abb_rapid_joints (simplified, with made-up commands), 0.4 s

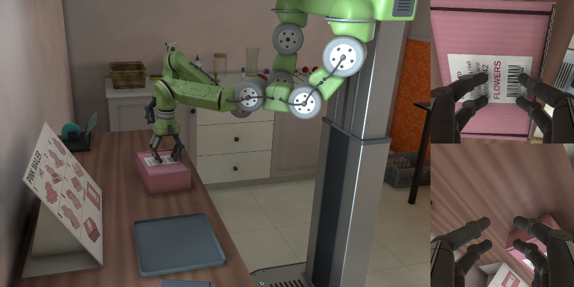R joints 23 5 41 81 67 -141 -108, 557 -344 956, 33 7 -94, -79 56 -24, 30, tips 18 -23 146, 18 23 146, -18 23 147, -18 -23 147. L joints -36 33 44 16 36 -113 81, 548 -140 888, 3 0 -100, -99 -14 -3, 40, tips 19 28 147, 18 -27 146, -18 -28 146, -18 28 147. Torso joints 714. Base. Camera 731 1233 1475, -24 -90 -36, -97 25 2
T_ROB_R: MoveAbsJ [22.6,4.6,40.7,81.3,66.6,-141.2,-108.5], v10, fine, tool0;
T_ROB_R: g_MoveTo 30.0;
T_ROB_R: Set_thumb [18.3,-23.0,146.4];
T_ROB_R: Set_index [18.4,23.0,146.4];
T_ROB_R: Set_middle [-18.4,23.0,147.0];
T_ROB_R: Set_ring [-18.4,-23.0,146.8];
T_ROB_L: MoveAbsJ [-36.3,33.1,44.1,16.4,35.9,-112.8,81.5], v10, fine, tool0;
T_ROB_L: g_MoveTo 39.5;
T_ROB_L: Set_thumb [18.7,28.3,146.8];
T_ROB_L: Set_index [18.4,-27.2,146.3];
T_ROB_L: Set_middle [-18.4,-27.8,146.3];
T_ROB_L: Set_ring [-18.4,28.4,146.5];
Set_torso [714.1];
Set_base [0.0,0.0,0.0];

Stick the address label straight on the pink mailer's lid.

T_ROB_R: MoveAbsJ [22.5,4.6,40.8,81.2,66.7,-141.4,-108.4], v10, fine, tool0;
T_ROB_R: Set_thumb [18.3,-23.1,146.4];
T_ROB_R: Set_index [18.4,23.1,146.4];
T_ROB_R: Set_middle [-18.4,23.1,147.0];
T_ROB_R: Set_ring [-18.4,-23.3,146.8];
T_ROB_L: MoveAbsJ [-35.4,36.8,41.5,14.9,36.1,-112.8,80.5], v40, fine, tool0;
T_ROB_L: g_MoveTo 41.3;
T_ROB_L: Set_thumb [18.6,28.6,147.1];
T_ROB_L: Set_index [18.4,-28.3,146.9];
T_ROB_L: Set_middle [-18.4,-28.8,146.9];
T_ROB_L: Set_ring [-18.4,28.2,146.9];
Set_base [-0.1,0.1,0.0];
